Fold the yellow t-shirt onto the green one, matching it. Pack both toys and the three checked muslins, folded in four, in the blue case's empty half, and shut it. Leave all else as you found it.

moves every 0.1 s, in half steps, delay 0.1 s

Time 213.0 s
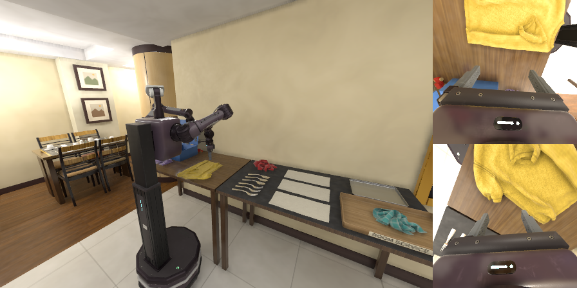C515 R479627589499600500481500598067e511522532 L434601640500600500445500417110e361515636

R499536478502466498494e512528498 L488500511e499490496
R499538478502466500500e510526499 L490498511e499490494
R499538480500468500495e510530499 L491498509e501492496
R500532484500468500500e512536498
R500530486500466500496e513534496
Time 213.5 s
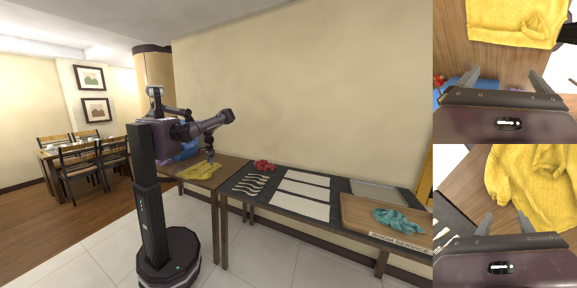C515 R480637584500600500451500587056e515530530 L432601643500600500444500417110e359513635

R500530486500466500500e508524499
R500528486500468500495e504518503
R500528488500468500500e506524501
R500530486500466500496e508534497
R500530486502466498500e509536493
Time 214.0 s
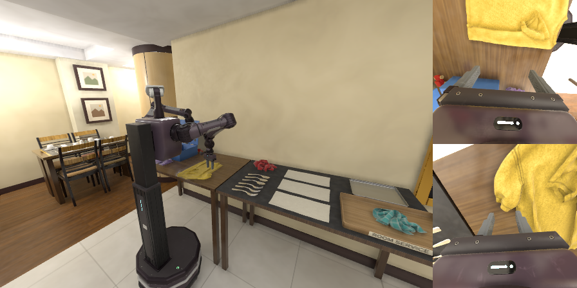C515 R480646581499600500425500566043e517537530 L432601643500600500444500417110e359513635

R500526488502470498500e507534495
R499514492500484500500e505520497
hold
hold
hold
hold
